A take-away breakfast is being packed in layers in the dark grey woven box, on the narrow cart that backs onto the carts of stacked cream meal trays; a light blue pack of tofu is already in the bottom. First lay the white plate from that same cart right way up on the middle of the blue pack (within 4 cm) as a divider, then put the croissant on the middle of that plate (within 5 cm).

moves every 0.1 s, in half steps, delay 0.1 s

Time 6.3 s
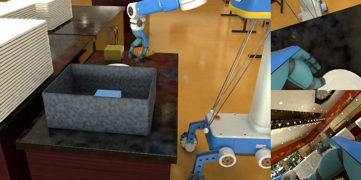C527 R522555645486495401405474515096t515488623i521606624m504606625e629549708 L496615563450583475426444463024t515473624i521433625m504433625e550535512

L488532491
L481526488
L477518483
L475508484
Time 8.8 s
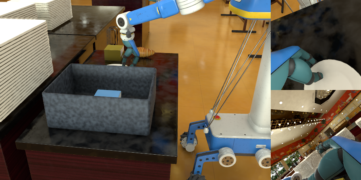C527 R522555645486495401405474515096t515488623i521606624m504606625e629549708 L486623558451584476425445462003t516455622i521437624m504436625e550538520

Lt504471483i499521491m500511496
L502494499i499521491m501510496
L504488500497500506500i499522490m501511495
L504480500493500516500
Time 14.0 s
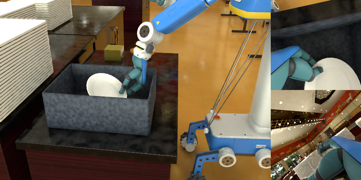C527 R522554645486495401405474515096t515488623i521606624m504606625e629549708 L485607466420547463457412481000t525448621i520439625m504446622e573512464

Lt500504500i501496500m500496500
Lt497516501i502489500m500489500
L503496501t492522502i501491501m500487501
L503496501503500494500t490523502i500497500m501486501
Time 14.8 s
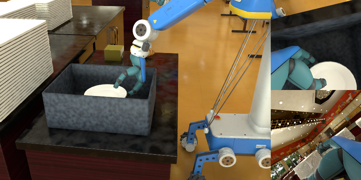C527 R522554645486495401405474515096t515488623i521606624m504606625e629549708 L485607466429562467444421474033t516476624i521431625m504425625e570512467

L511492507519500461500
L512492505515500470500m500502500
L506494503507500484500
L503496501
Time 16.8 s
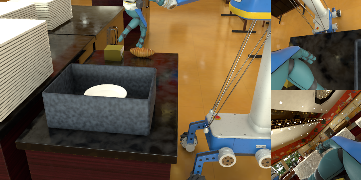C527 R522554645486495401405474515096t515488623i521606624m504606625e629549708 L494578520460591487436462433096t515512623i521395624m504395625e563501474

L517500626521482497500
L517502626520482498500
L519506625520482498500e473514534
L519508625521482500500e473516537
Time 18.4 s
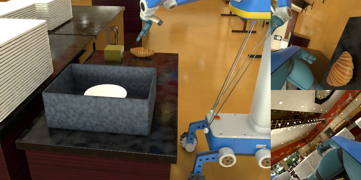C527 R522555645486495401405474515096t515488623i521606624m504606625e629549708 L507602611460591512470499405096t515512623i521395624m504395625e545520515

L503524501501498502500
hold
hold
hold
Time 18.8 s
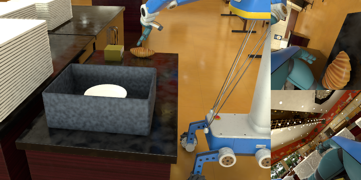C527 R522555645486495401405474515096t515488623i521606624m504606625e629549708 L507606612459591512471499404096t515512623i521395624m504395625e545522517

L501522497t500489501i500508501m500511500
L500548496502502499500
L501562495t500493501i500507501m500504500
L501556495i500501500m500499500e514548513
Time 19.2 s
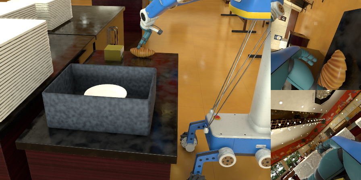C527 R522555645486495401405474515096t515488623i521606624m504606625e629549708 L506614611460591513470500405083t515502624i521403626m504404626e547530517

L503546498t500495501i500504501m500502500
L502534499t500498500i500502500
L502518499t500498500m500501500
Lt500501499m500501500
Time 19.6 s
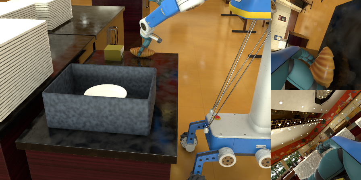C527 R522555645486495401405474515096t515488623i521606624m504606625e629549708 L506622611460591513470500405079t515499625i521406626m504405626e549536519

Lt500498500m500502500
Lt500501500i500499500m499500500
Li500501500m499500500
Lt500497500i500504500m500505500
Lt500497500i500504500m500505500
Lt500497500i500504500m500505500
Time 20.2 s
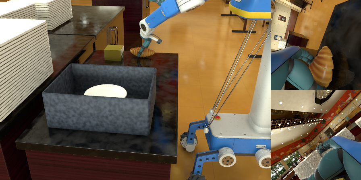C527 R522555645486495401405474515096t515488623i521606624m504606625e629549708 L506622611460591513470500405078t515500625i521407626m504407626e549536519

Lt500497500i500504500m500505500
Lm500505500
Lt500497500i500504500m500505500
Lt500497500i500504500m500505500
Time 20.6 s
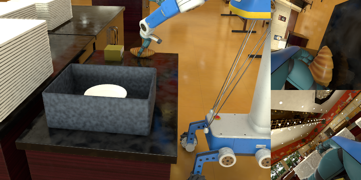C527 R522555645486495401405474515096t515488623i521606624m504606625e629549708 L506622611460591513470500405067t515495625i521412626m504414626e549536519

Lt500497500i500504500m500505500
Lt500497500i500504500m500505500
Lt500501500i500504500m500505500
Li500504500m500500499
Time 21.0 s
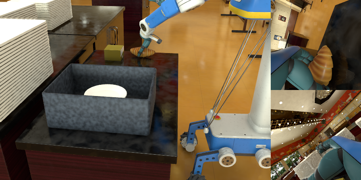C527 R522555645486495401405474515096t515488623i521606624m504606625e629549708 L506622611460591513470500405060t516493625i521417626m504419626e549536519

Li500505500
Lt500501500i500505500m500499500
Li500505500
Lt500496500i500501499m500501500
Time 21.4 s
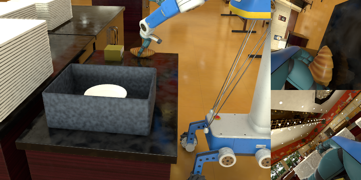C527 R522555645486495401405474515096t515488623i521606624m504606625e629549708 L506622611460591513470500405060t515495625i521421626m504419625e549536519

Lt500491500i500502499m500502499
hold
Li500505500m500503500
Li500506500
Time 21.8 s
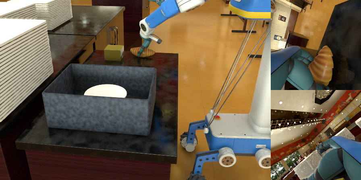C527 R522555645486495401405474515096t515488623i521606624m504606625e629549708 L506622611460591513470500405056t515492625i521421625m504420625e549536519

Lm500504500
hold
L503494498t500494500i500506500
L503480498
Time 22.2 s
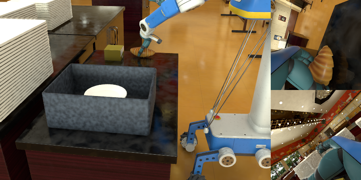C527 R522555645486495401405474515096t515488623i521606624m504606625e629549708 L506622611460591513470500405054t515491625i521423625m504422625e549536519

L502464499
L501442497500498500500i499505499
L502426496500496500500e481434488
L498408489500494500500e479414484
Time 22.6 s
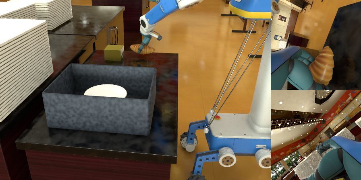C527 R522555645486495401405474515096t515488623i521606624m504606625e629549708 L507614611460591512471500404053t515491625i521424626m504423625e547527517

L499396482500492500500
L495392464500490500500
L492394447500490500500
L487410425500488500500
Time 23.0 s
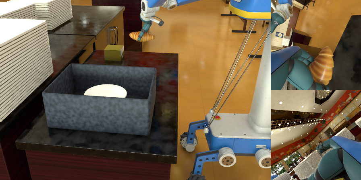C527 R522555645486495401405474515096t515488623i521606624m504606625e629549708 L505594606459591510477500403052t515491625i521424625m504423625e545509509

L483426411500486500500t501493500i500505500m500503500e523446424
L479448404500486500500e527462427
L480466405500488500500e528482433
L483482418500490500500e527492443
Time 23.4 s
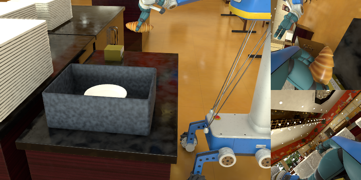C527 R522554645486495401405474515096t515488623i521606624m504606625e629549708 L501581588458590506486500401050t516490625i521425626m504424625e550501494

L489492433500492500500e522498458
L493498460
L497496483
hold
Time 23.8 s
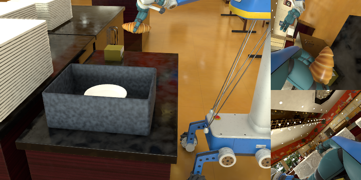C527 R522554645486495401405474515096t515488623i521606624m504606625e629549708 L499580577458590504490500400050t516489625i521425626m504424625e554500488

hold
hold
L496498470500498500500
L489498437500494500500
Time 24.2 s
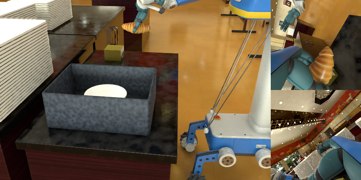C527 R522555645486495401405474515096t515488623i521606624m504606625e629549708 L499580577458591504490500400049t516489625i521425626m504424625e554500488

L481498403500490500500t499493499i500507498m500504499
L478496386500488500500e542514441
L473496373500486500500e548508440
L473498368500484500500e549512444
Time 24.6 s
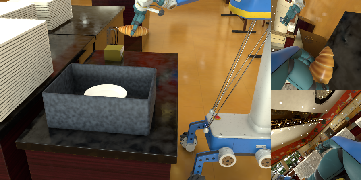C527 R522554645486495401405474515096t515488623i521606624m504606625e629549708 L494580557458591501497500400048t515489624i521427625m504426625e563503475

L472498366500482500500e549514449
L473498368500482500500e543508459
L472496371500482500500
L471498369500482500500
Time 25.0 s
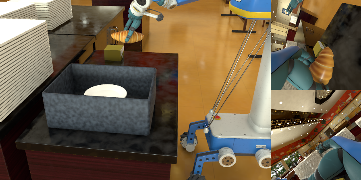C527 R522555645486495401405474515096t515488623i521606624m504606625e629549708 L488580530458591496509500400047t515488624i521427625m504426625e572505465

L471496369500480500500
L471498369500480500500e524510482
L471496369498480501500e517506490
L471498369498482501500e510512494
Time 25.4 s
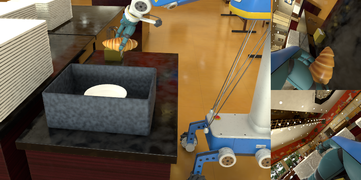C527 R522554645486495401405474515096t515488623i521606624m504606625e629549708 L482580504459591491522500403046t515488624i521427625m504426625e578507461

L472498371500482500500e502522499
L474502374500484500500e496528505
L474518383500486500500e484532516
L478542397498488501500
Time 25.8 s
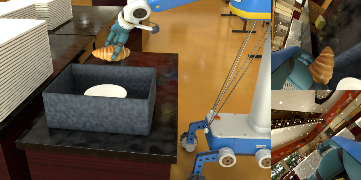C527 R522554645486495401405474515096t515488623i521606624m504606625e629549708 L476580477461591486534500406046t515488624i521427625m504427625e577512462

L485566426498490501500
L490580455
L496578481t501493500i500504500m500501500
L501566495
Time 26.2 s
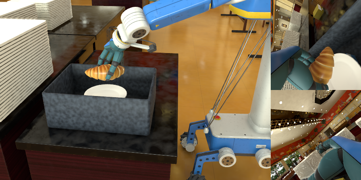C527 R522554645486495401405474515096t515488623i521606624m504606625e629549708 L472595463461591484538500408046t515488624i521427625m504427625e571525469

L502548499498498501500
L503532501
L503516501
hold
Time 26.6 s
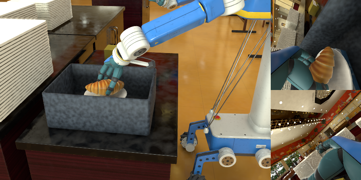C527 R522554645486495401405474515096t515488623i521606624m504606625e629549708 L472605463461591484539500408046t515488624i521427625m504426625e569530473

hold
hold
hold
hold
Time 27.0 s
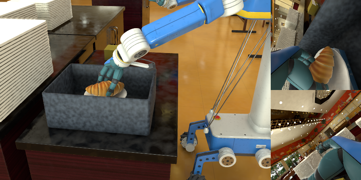C527 R522554645486495401405474515096t515488623i521606624m504606625e629549708 L472605463461591483539500408046t515488624i521427625m504426625e569530473

hold
L502496503
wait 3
Lt501497500i500503500m500501500
Lt499500500i500501500m500501500
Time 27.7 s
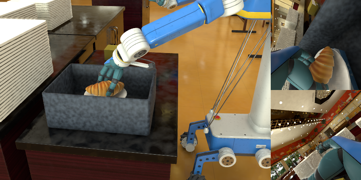C527 R522554645486495401405474515096t515488623i521606624m504606625e629549708 L472605463461591483539500408047t515488624i521427626m504426625e569530473

L503494501t500502500i500498500m500498500
Lt500504500i500495500m500495500
L502492499t500510500i500485500m500486500
Lt500518499i500479499m500481500
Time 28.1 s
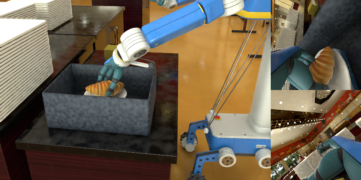C527 R522554645486495401405474515096t515488623i521606624m504606625e629549708 L472605463461591483539500408057t515493625i521420626m504420625e569530473

L503492501t500513500i500484500
L503490501t500504500
L504478500t500497500i500499500
L503462501
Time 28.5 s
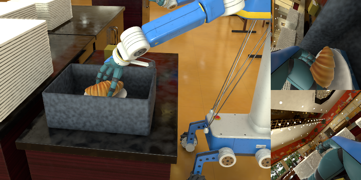C527 R522554645486495401405474515096t515488623i521606624m504606625e629549708 L472603463461591483539500408083t515503625i521404626m504405625e570529471

L503446501
L503434501
L506418503
L513406506
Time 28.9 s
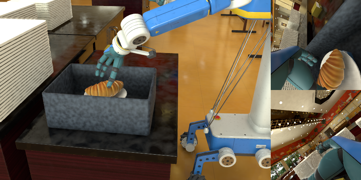C527 R522554645486495401405474515096t515488623i521606624m504606625e629549708 L473591463461591483539500408081t515502624i521405625m504405625e574521466

L525402511
L537408516
L540426518
Re498500501 L539448516e537456476
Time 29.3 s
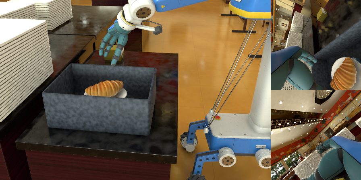C527 R522554645486495401405474515096t515488623i521606624m504606625e629549708 L479573466461590483539500408081t515502624i521405625m504405625e583509457

L525474511e519472489
hold
L501498502
hold
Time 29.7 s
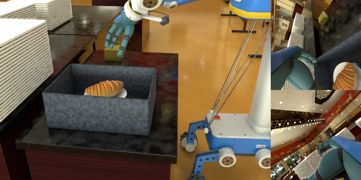C527 R522554645486495401405474515096t515488623i521606624m504606625e629549708 L482570467461591483539500408081t515502624i521405625m504405625e586505456

hold
hold
hold
hold
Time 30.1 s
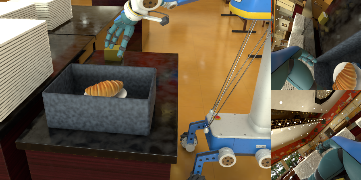C527 R522554645486495401405474515096t515488623i521606624m504606625e629549708 L482570467461591483539500408081t515502624i521405625m504405625e586505456

hold
hold
hold
L503496501
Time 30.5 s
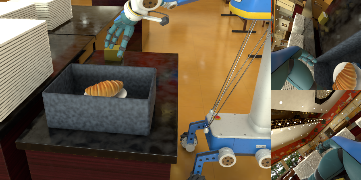C527 R522554645486495401405474515096t515488623i521606624m504606625e629549708 L482570467461591483539500408081t515502624i521405625m504405625e586505456

hold
hold
hold
hold
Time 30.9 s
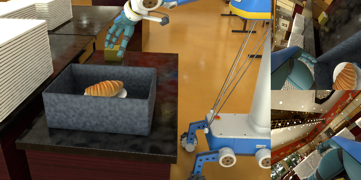C527 R522554645486495401405474515096t515488623i521606624m504606625e629549708 L482570467461591483539500408081t515502624i521405625m504405625e586505456

done
